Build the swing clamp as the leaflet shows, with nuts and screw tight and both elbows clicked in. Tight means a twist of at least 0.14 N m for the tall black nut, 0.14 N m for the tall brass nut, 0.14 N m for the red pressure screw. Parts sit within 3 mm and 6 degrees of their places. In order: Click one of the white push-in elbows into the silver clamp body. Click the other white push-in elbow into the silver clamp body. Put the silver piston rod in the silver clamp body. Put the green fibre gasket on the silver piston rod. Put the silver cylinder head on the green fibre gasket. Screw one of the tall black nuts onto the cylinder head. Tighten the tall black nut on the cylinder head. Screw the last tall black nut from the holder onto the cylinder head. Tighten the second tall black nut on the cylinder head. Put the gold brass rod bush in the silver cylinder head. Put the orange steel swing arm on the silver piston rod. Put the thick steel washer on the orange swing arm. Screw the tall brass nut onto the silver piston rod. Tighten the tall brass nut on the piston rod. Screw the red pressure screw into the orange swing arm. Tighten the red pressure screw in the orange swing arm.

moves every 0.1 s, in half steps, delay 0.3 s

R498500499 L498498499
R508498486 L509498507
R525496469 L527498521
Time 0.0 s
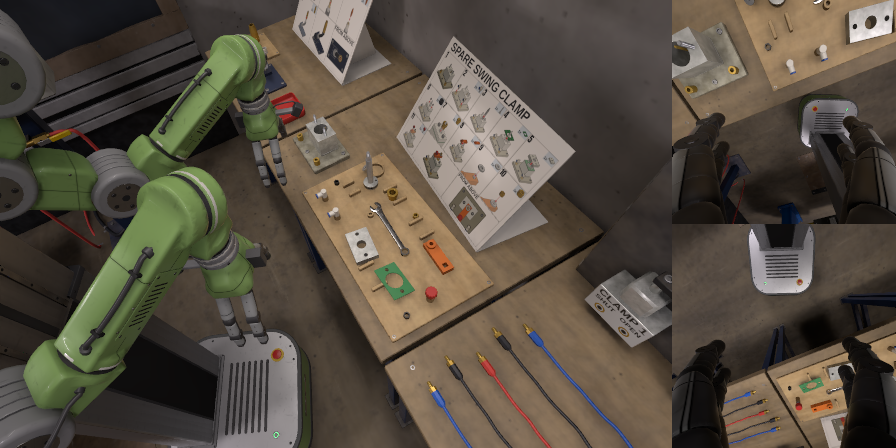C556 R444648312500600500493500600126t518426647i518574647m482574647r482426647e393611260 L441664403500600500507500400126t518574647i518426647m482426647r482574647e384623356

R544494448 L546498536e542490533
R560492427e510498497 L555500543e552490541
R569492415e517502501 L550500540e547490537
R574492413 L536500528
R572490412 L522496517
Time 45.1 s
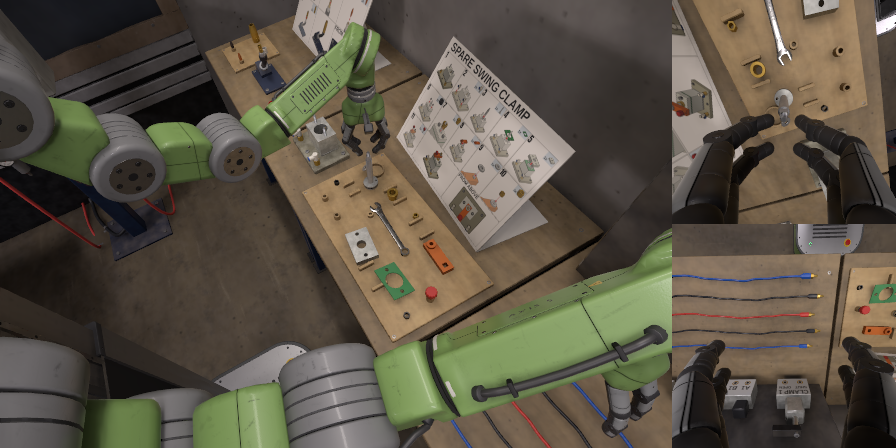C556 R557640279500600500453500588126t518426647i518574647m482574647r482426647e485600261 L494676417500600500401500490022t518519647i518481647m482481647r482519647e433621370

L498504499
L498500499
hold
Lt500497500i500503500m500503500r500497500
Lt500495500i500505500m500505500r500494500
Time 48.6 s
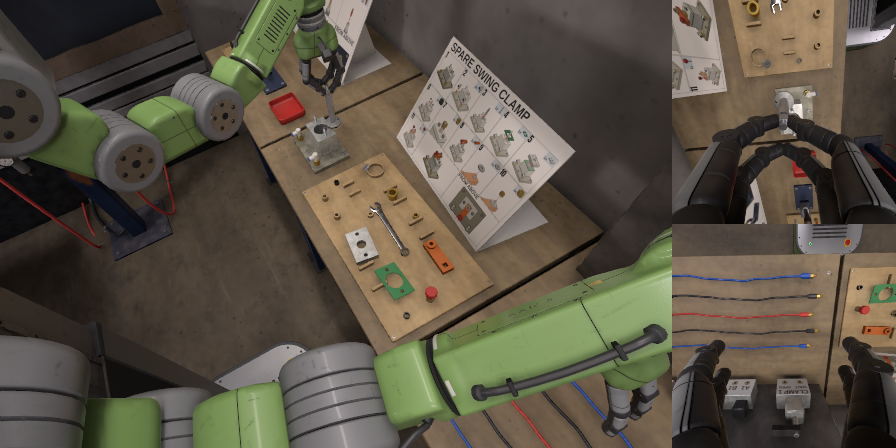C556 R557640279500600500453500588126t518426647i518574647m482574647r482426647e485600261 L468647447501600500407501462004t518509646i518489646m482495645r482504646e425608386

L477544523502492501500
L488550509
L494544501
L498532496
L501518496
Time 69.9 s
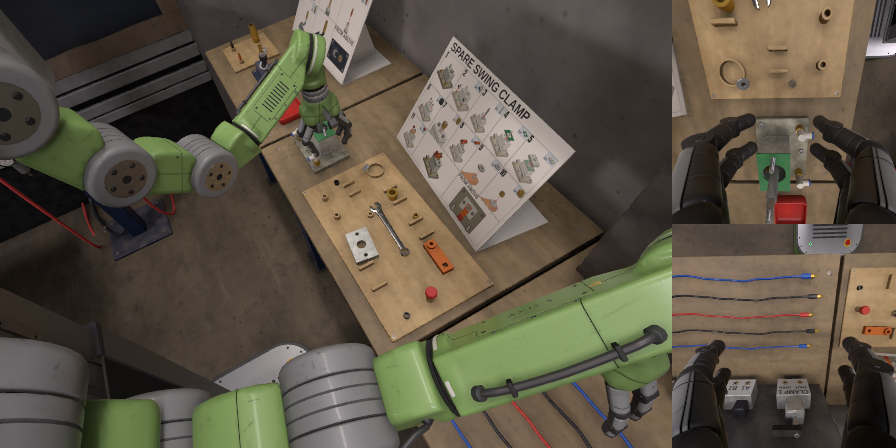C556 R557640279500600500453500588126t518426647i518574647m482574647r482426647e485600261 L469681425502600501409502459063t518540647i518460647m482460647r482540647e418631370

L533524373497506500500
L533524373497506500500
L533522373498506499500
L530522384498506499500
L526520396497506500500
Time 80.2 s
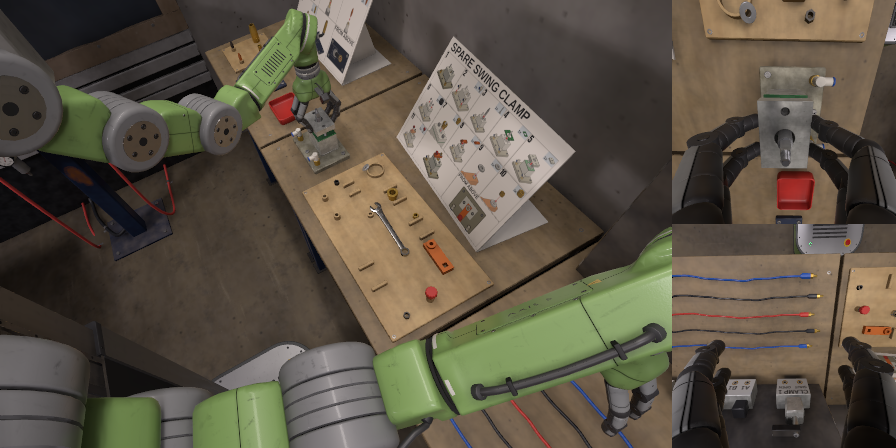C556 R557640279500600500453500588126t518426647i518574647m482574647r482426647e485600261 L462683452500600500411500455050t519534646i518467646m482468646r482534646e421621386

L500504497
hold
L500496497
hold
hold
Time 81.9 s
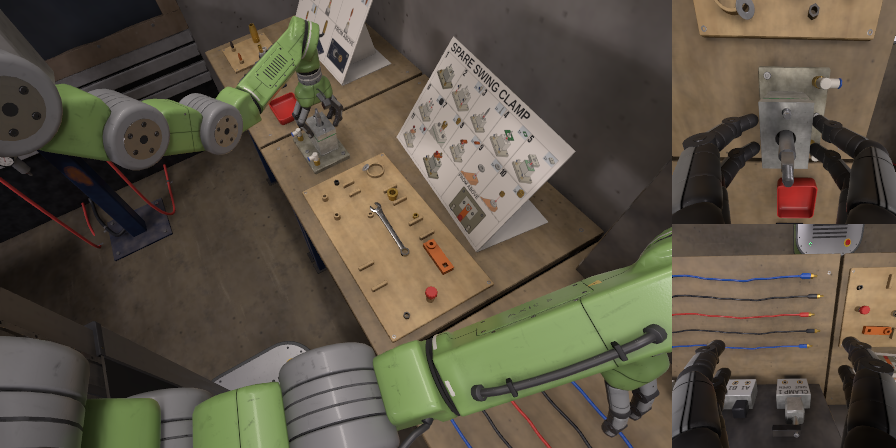C556 R557640279500600500453500588126t518426647i518574647m482574647r482426647e485600261 L462687452500600500411500455060t519539647i518463646m482463646r482539646e421621387

L500430490t500495500r500495500
L503416477500498500500t500495500i500505500m500505500r500495500
L508438445499494502500t500491500i500509500m500509500r500491500
L516486406499490502500t500488500i500512500m500512500r500488500
L519528378499488502500t500488500i500512500m500512500r500488500
L520548371497486500500t500497499i500503499m500504499r500496499
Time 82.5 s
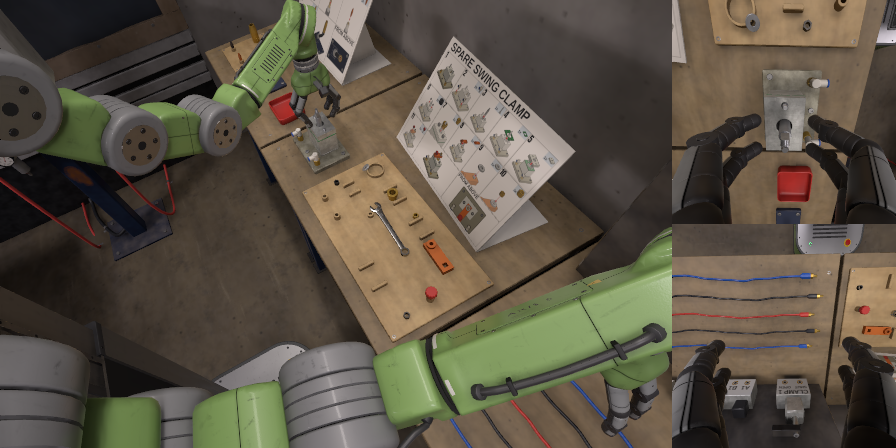C556 R557640279500600500453500588126t518426647i518574647m482574647r482426647e485600261 L463673450501600501411501454048t519532647i518468646m482468646r482533646e421622383

L518560390497488500500t500490497i500514496m500515496r500485496
L512574420497492500500t500498500i500503500m500503500r500496500
L505572455500494500500t500494499i500508498m500508498r500492498
L499558482t500502502i500497502m500496502r500503502
L499538494
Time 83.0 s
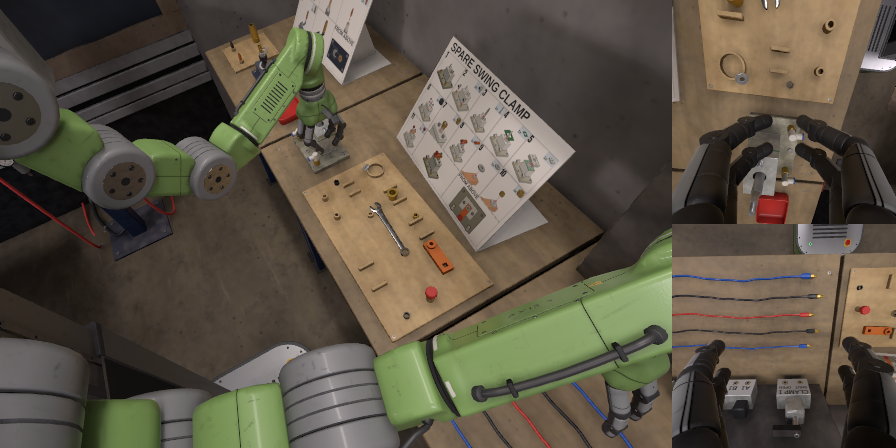C556 R557640279500600500453500588126t518426647i518574647m482574647r482426647e485600261 L467680424500600500416500445023t519520646i518481645m482481645r482520645e417632367

L498522499i500496502
L498510499t500501500
hold
hold
hold
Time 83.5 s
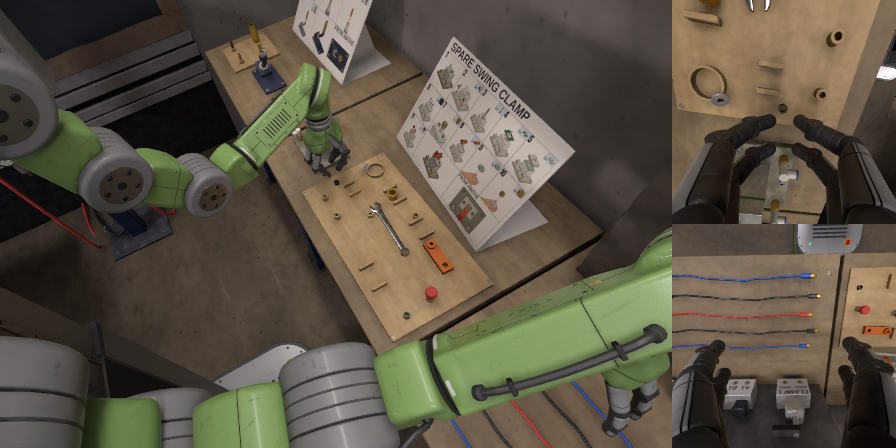C556 R557640279500600500453500588126t518426647i518574647m482574647r482426647e485600261 L468694419500600500418500443019t519518647i518483646m482483646r482518646e415636362

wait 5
L497500500
hold
hold
hold
L502502501500516500500
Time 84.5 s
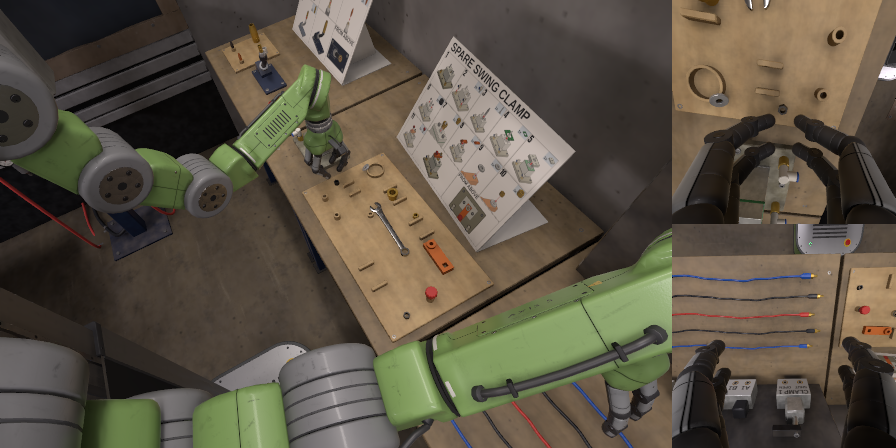C556 R557640279500600500453500588126t518426647i518574647m482574647r482426647e485600261 L468694419500600500418500443020t519518647i518482647m482482646r482518646e415636362

L503508502500530500500
L506512502500538500500
L506516502500540500500
L503524502500530500500
L502530501500516500500
L498532499
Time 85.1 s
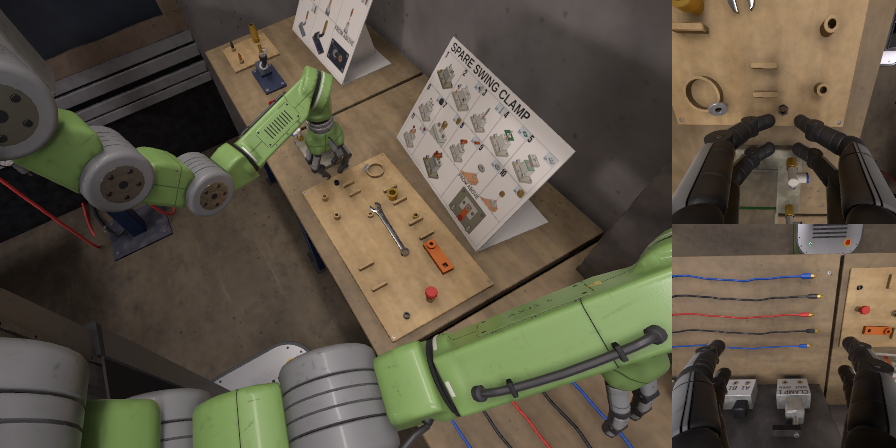C556 R557640279500600500453500588126t518426647i518574647m482574647r482426647e485600261 L469696419500600500409500458020t519518647i518482647m482482646r482518646e415636363

L498526499
L498518499
L498508499t500497500i500503500m500502500r500497500
Lt500495500i500505500m500505500r500495500
L497502498t500495500
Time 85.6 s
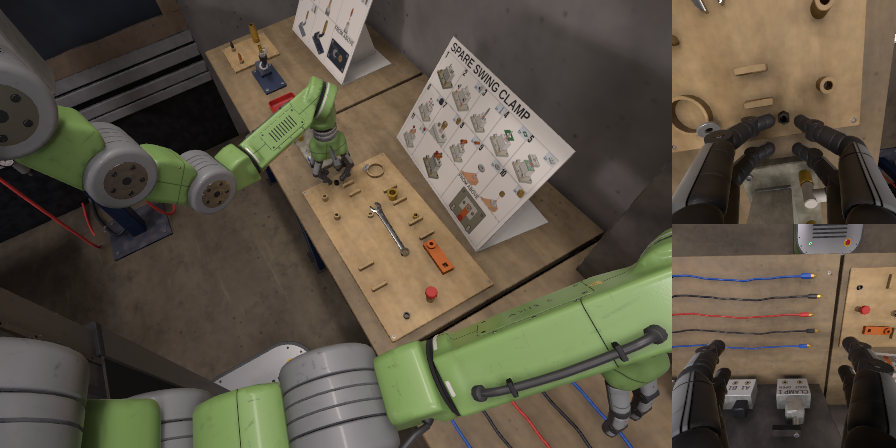C556 R557640279500600500453500588126t518426647i518574647m482574647r482426647e485600261 L469703420499600500404499471020t519518647i518482647m482482646r482518646e416636364

Lt500499500i500501500m500501500r500499500
Lt500496499i500506498m500506498r500494498
Lt500495498i500507497r500493497
Li500507498m500506498r500494498
hold
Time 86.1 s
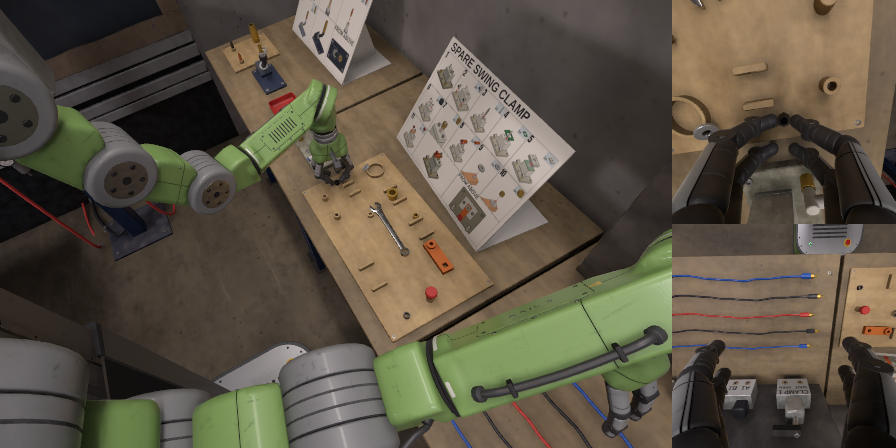C556 R557640279500600500453500588126t518426647i518574647m482574647r482426647e485600261 L470704420500600500404500471012t519514647i518486647m482486646r482514647e416636364

hold
L499472502500506500500
L501446506500518500500
L501436518501550498500
L501444528500582500500
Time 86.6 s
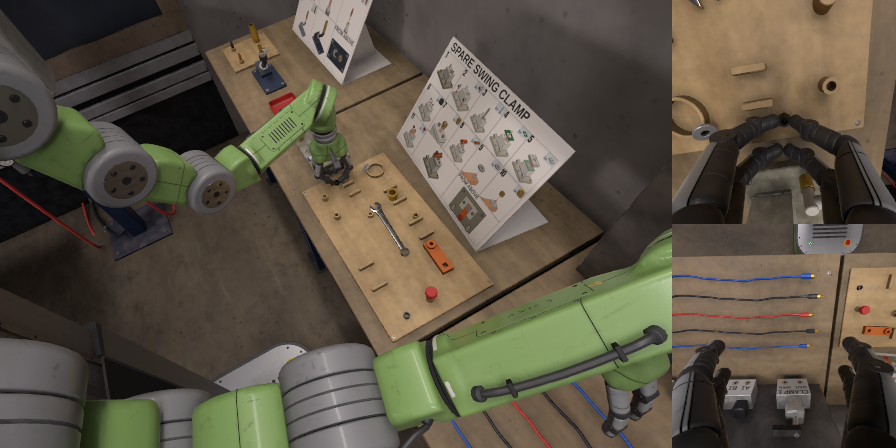C556 R557640279500600500453500588126t518426647i518574647m482574647r482426647e485600261 L469704419500600500404500472009t519513646i518487646m482492644r482507644e416636364

L501452534500598500500
L503458535500602500500
L503462535500604500500
L503460538500606500500
L502462537500604503500
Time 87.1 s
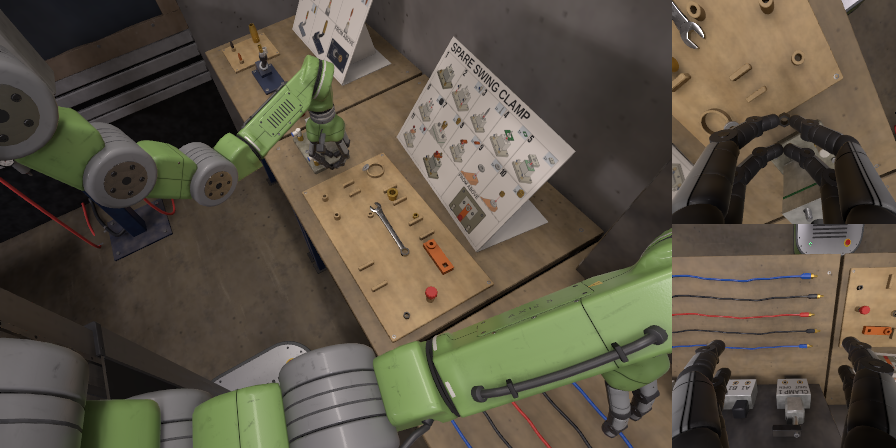C556 R557640279500600500453500588126t518426647i518574647m482574647r482426647e485600261 L470691425500600500402500521009t519513646i518487646m482492644r482507644e418633367

L503460535502604501500
L502462532500606500500
L501462534500604500500
L501464531500594500500
L502472527501580498500
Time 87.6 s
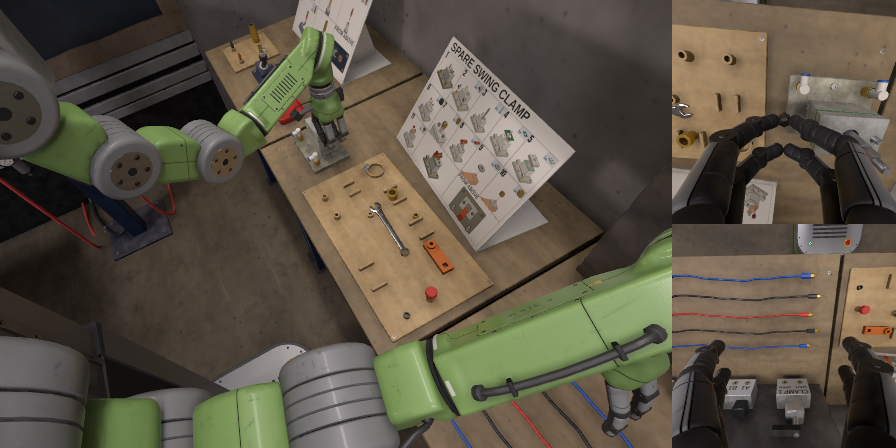C556 R557640279500600500453500588126t518426647i518574647m482574647r482426647e485600261 L471681435500600500466500594009t519513646i518487646m482492644r482507644e422625376

L501494518501556498500
L500514510502534501500
L499520502502516501500
L498512499
hold
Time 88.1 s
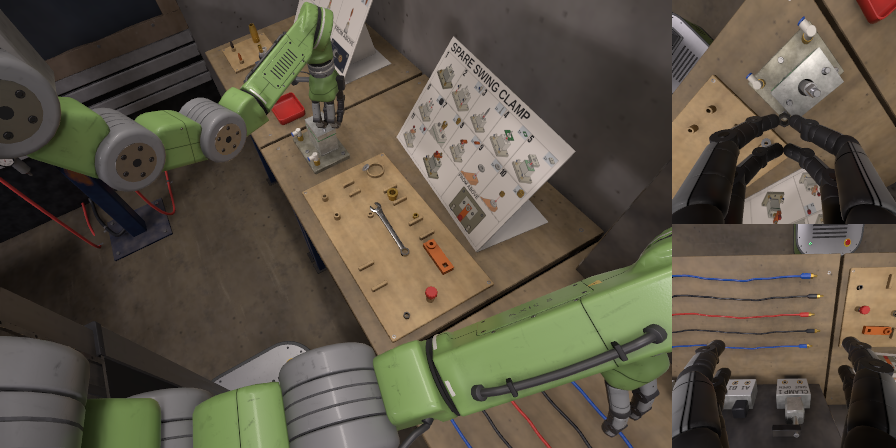C556 R557640279500600500453500588126t518426647i518574647m482574647r482426647e485600261 L472676442500600500534500594009t519513646i518487646m482492644r482507644e425619381

hold
hold
hold
hold
L498500499
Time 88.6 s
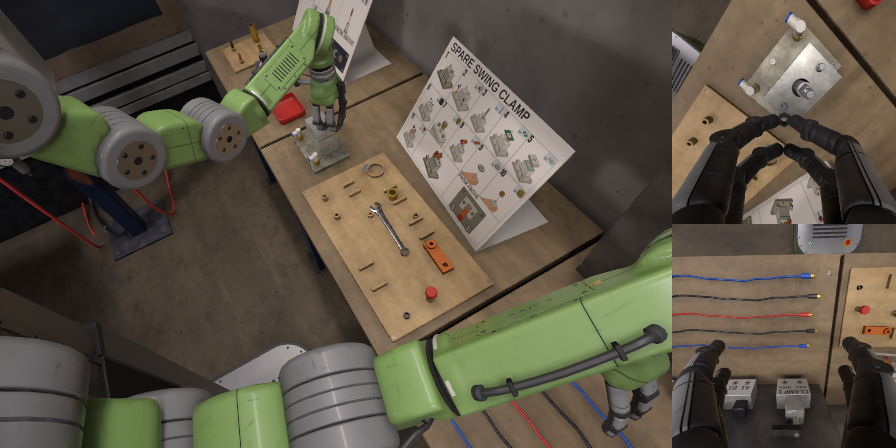C556 R557640279500600500453500588126t518426647i518574647m482574647r482426647e485600261 L472679442500600500538500592009t519513646i518487646m482492644r482507644e424620381

L494500501
L492502501
L489502501
L489504501
L490502503
L493504499
L496506499
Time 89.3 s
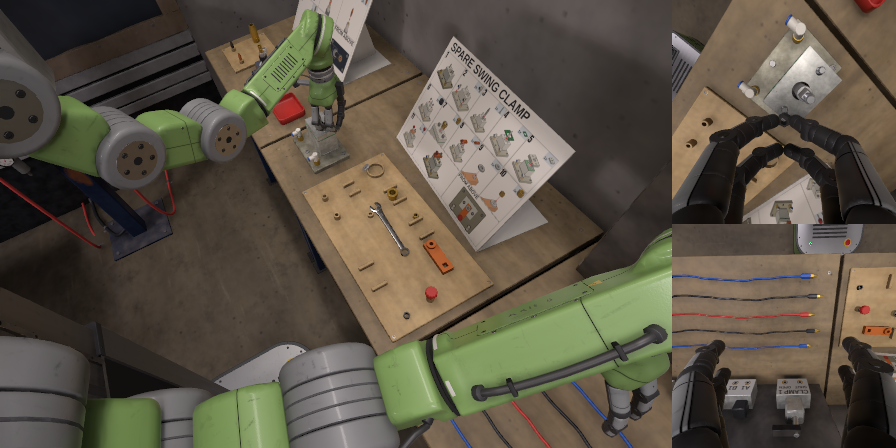C556 R557640279500600500453500588126t518426647i518574647m482574647r482426647e485600261 L471679443500600500538500593009t519513646i518487646m482492644r482507644e424620381

L498510499
L498510499
hold
L497502498
hold
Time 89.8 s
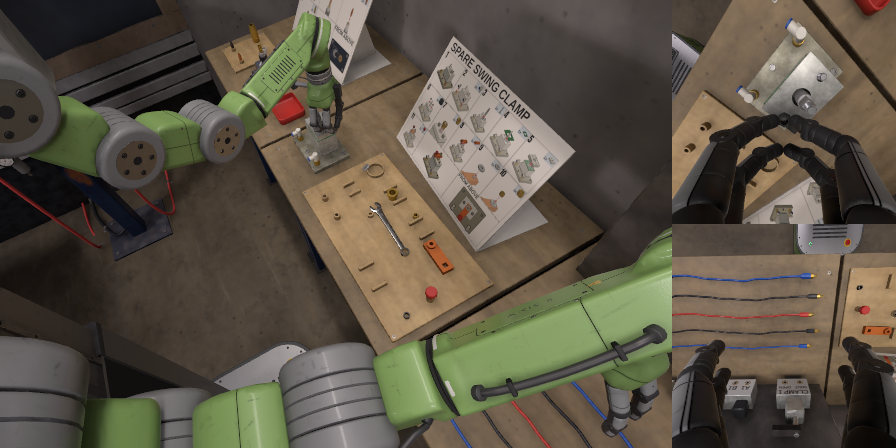C556 R557640279500600500453500588126t518426647i518574647m482574647r482426647e485600261 L470681444500600500538500593009t519513646i518487646m482492644r482507644e423621381

L500502497
hold
Lt500498500i500503499
L497502498498500499500t500501500i500501500
Li500499500m500499500r500501500
Lt500501500i500498500m500498500r500502500
Lt500502500i500497500m500497500r500503500
Li500498500
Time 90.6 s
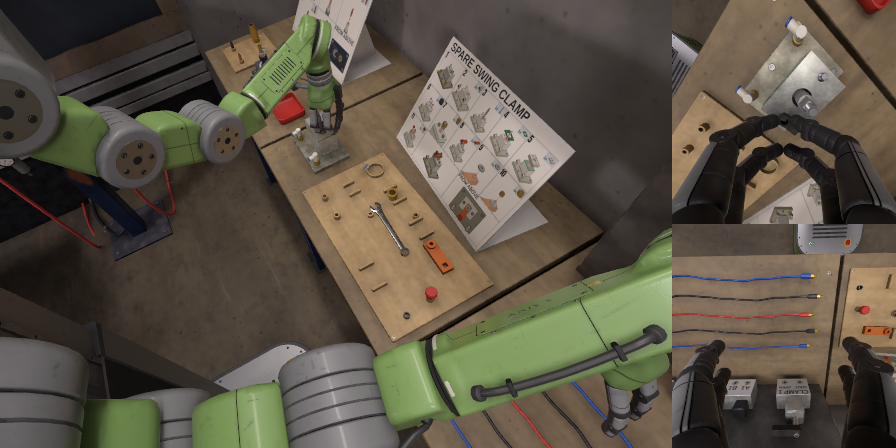C556 R557640279500600500453500588126t518426647i518574647m482574647r482426647e485600261 L469682443500600500538500593011t519514646i518487646m482492644r482507644e423621381

Li500499500
Lm500496501r500504501
L500498500500496500500i500499500m500496502r500505502
L500498500500488500500m500496502r500505502
L499498502500484500500m500497501
L497498500500484500500
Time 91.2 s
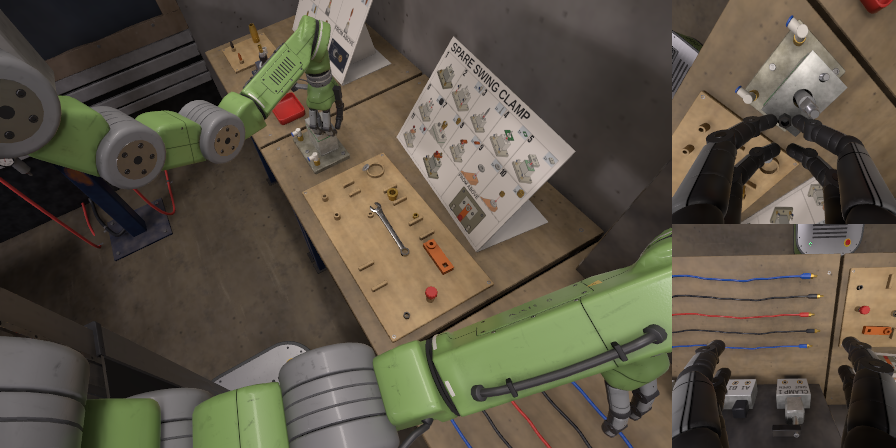C556 R557640279500600500453500588126t518426647i518574647m482574647r482426647e485600261 L469682443500600500538500593015t519516646i518484646m482488645r482512645e423621381

L499496502500480500500t500496500i500504500m500503500r500497500
L499498502500472500500
L498498499500498500500t500499500i500502500m500501500r500499500
L496498489500558500500t500497498i500504498m500504498r500495498
L491498483500606500500t500493497i500510496m500509496r500490496
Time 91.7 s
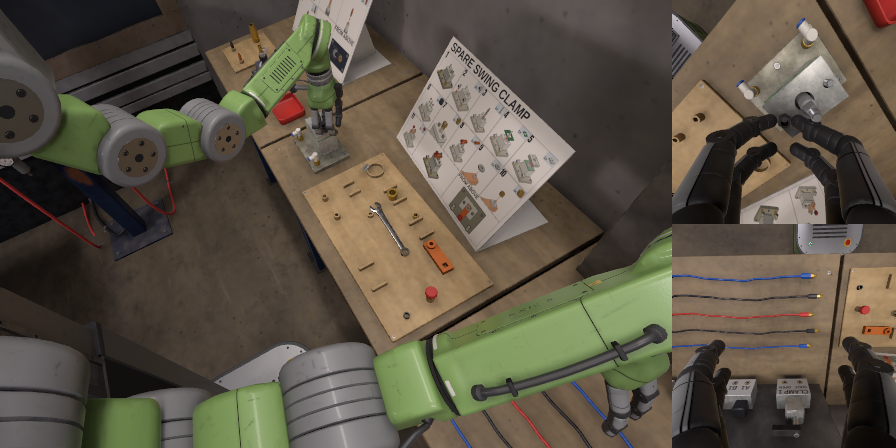C556 R557640279500600500453500588126t518426647i518574647m482574647r482426647e485600261 L470682444500600500520500598012t519514647i518486646m482487646r482513646e423621382

L486498482501624498500t500491496i500514494m500513494r500487494
L484498485501626498500m500510496r500490496
L480498490500626500500t500491497m500508497
L479498494500626500500
L478498498500626500500
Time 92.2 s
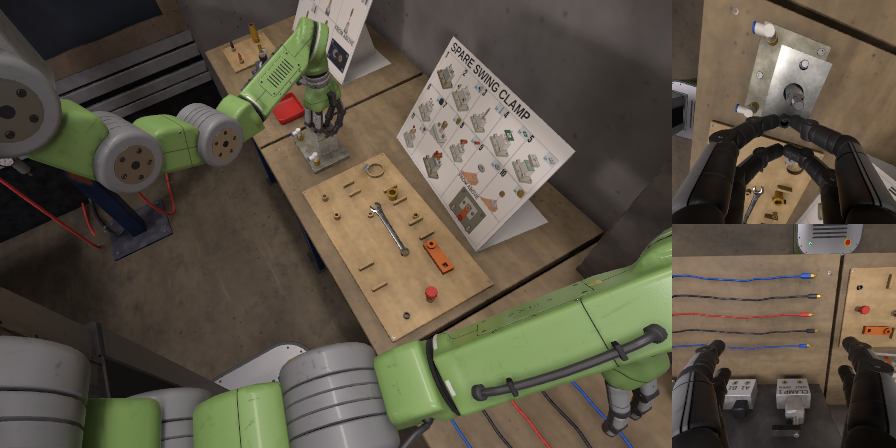C556 R557640279500600500453500588126t518426647i518574647m482574647r482426647e485600261 L468682442500600500578500562009t519512646i518488646m482494643r482506643e422622380

L482498501502608501500t500496498i500507497m500503498r500496498
L489498501502574501500t500500499i500501500m500499500r500499500
L497498500500516500500t500501500i500499500r500501500
L508498496500444500500t500502500i500499500m500499500r500502500
L515498497500394500500i500499500m500499500
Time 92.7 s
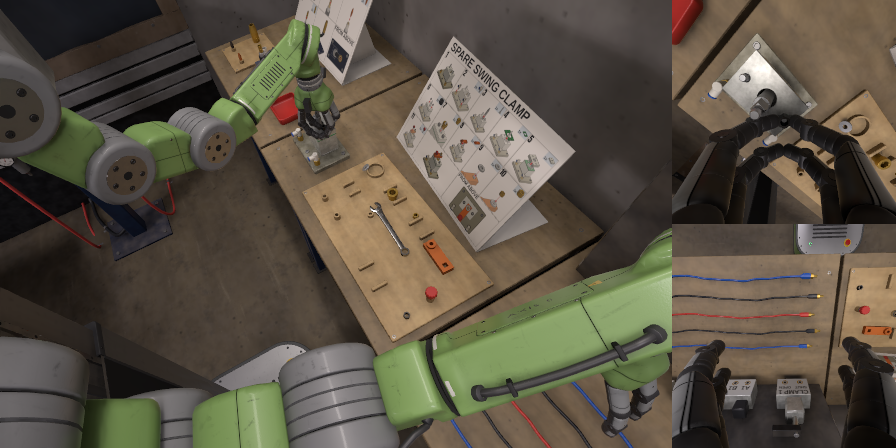C556 R557640279500600500453500588126t518426647i518574647m482574647r482426647e485600261 L464682441500600500594500465009t519512646i518487646m482493644r482506644e419622378

L518498499500376500500r500501500
L517498501500374500500
L516498505500374500500i500500499
L513498510501374498500
L510498513501374498500m500498501r500503501
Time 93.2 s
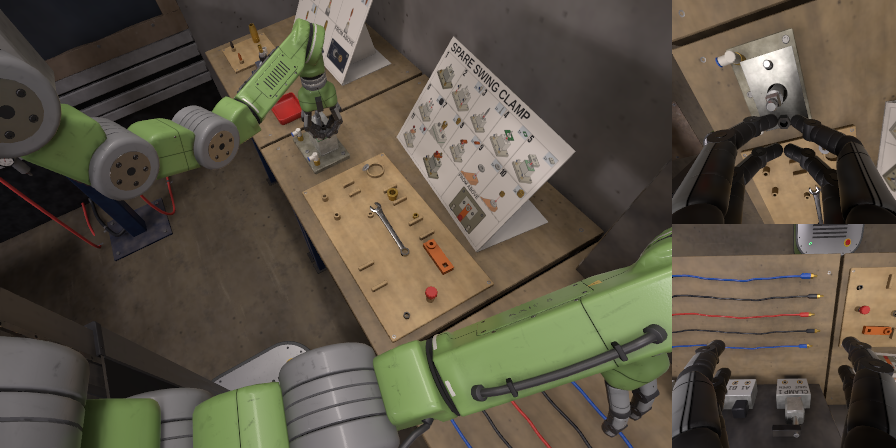C556 R557640279500600500453500588126t518426647i518574647m482574647r482426647e485600261 L467682441500600500596500529014t519515646i518485646m482492644r482508644e420622379

L506498512500392500500t500497501i500502501m500497503r500504503
L503498510500426500500t500501501
L500498500500484500500i500503501
L496498489500556500500t500497499i500503499m500502499r500498499
L491498483500606500500t500492497i500508496m500508496r500492496
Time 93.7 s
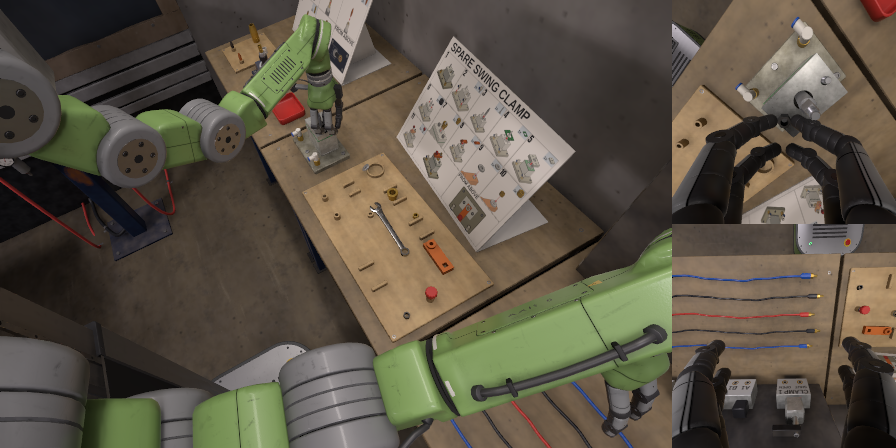C556 R557640279500600500453500588126t518426647i518574647m482574647r482426647e485600261 L470682444500600500525500597013t519514647i518485646m482489646r482511646e423621382

L485498483500624500500t500490496i500512495m500512495r500488495
L483498486500626500500t500491496i500512494m500511495r500489495
L481498488500626500500i500511496m500507497r500493497
L481498492500626500500m500507497r500493497
L480496497500626500500
